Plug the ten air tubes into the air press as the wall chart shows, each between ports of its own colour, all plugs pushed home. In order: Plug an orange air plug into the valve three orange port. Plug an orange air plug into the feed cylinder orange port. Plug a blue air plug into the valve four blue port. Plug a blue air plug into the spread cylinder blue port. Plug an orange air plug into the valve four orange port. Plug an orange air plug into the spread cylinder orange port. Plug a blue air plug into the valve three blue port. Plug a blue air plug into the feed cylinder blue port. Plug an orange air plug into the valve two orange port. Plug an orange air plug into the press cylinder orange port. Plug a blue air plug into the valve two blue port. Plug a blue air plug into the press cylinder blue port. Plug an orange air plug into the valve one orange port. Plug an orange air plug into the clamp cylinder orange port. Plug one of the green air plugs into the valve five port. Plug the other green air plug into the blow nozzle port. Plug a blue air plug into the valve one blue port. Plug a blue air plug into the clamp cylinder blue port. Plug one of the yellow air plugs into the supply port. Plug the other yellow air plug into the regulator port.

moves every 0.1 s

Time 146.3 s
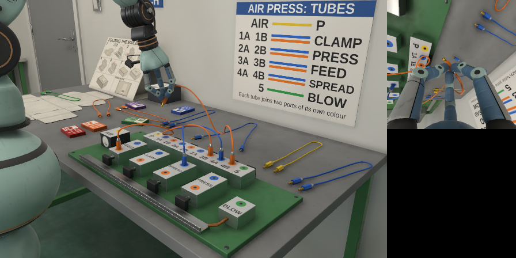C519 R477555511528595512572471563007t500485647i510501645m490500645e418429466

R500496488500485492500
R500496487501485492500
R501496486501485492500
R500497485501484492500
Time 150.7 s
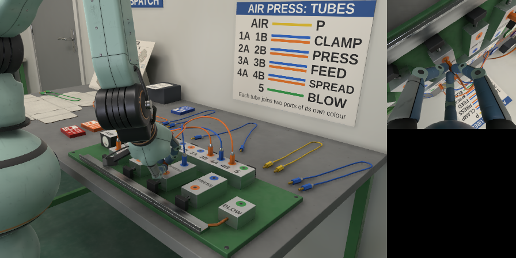C519 R483576428519573566505432573008t500485647i509503645m490502646e451448408

R500504500488500503500
R500505499492500502500
R499509499
R499510498
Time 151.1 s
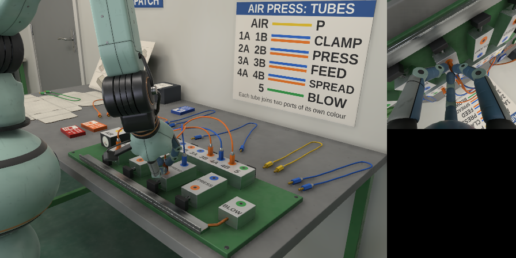C519 R483577428517580558507441580009t500485647i509505646m490504646e451446412

R500511498i486493492m516494491
R500509499
R500507499i486492491
Rt500498500
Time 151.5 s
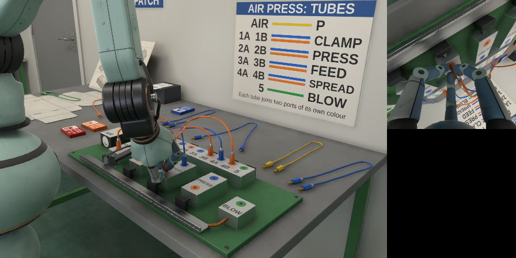C519 R483580427516580558507441580008t500486646i509506646m489505646e452448411

R500504500t500496501
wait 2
R500501499t500499501i489494494m512495494
R500499499i496498498m504498498
R500498499t500499500i501501500m499501500
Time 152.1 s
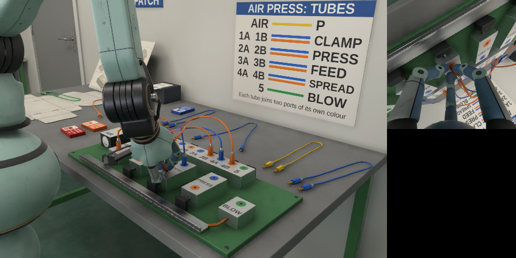C519 R483580427516580557507441580009t500486646i510505646m489504646e452447411

R500498499t500497500i503502500m497502500
R500497500t500496499i504503500m495504500
R500495502t500497500m496503500
R500495503t500498500i504503500m496504500
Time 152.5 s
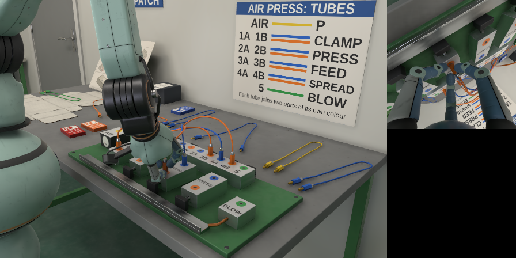C519 R483578427516580557507441581016t500482646i513508646m486506646e451446412

R500495503t500499501i504502501
R501494503t500499501
R501495502t500499501m499502501
R500497501t500499500
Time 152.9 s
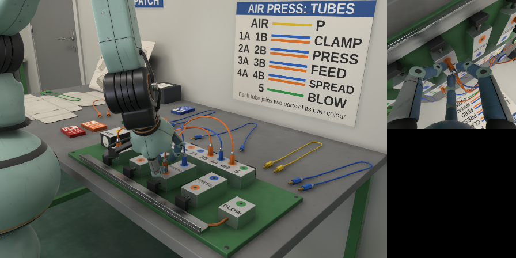C519 R483576429516580557507441581022t500481647i517510647m483509646e449444414

hold
hold
hold
Rt500504500i492496500m508495500
Ri485492492m515491492
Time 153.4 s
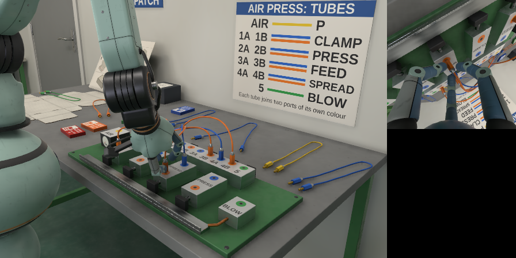C519 R483575429516580557507441581018t500482646i514508647m486508647e449444414

Ri485491492m515491492
Ri486491491m514492491
Ri486493490m515493490
Ri485494490m516495490
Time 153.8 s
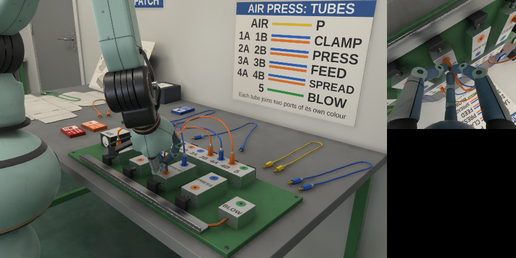C519 R483575429516580557507441581007t500484646i509503643m490503644e449444414

Ri486495491m515496491
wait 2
R501502501
R501505502
R501507501
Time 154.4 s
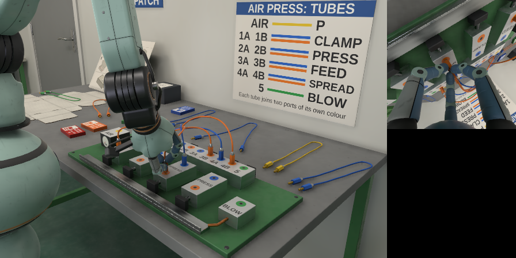C519 R483576429516580557507441580007t500484646i509502643m491503643e450445414

R500509500
R500511499
R501510499
R502509501
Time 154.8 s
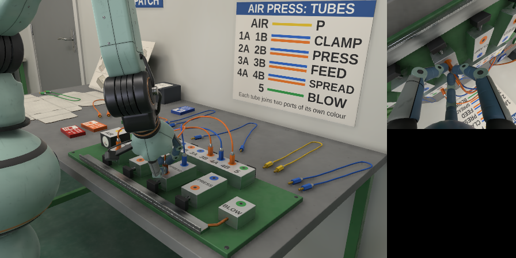C519 R483577429516580558507441580009t500484646i508506642m490505644e451446413

R503509503
R501509503
R498509502
R499510500
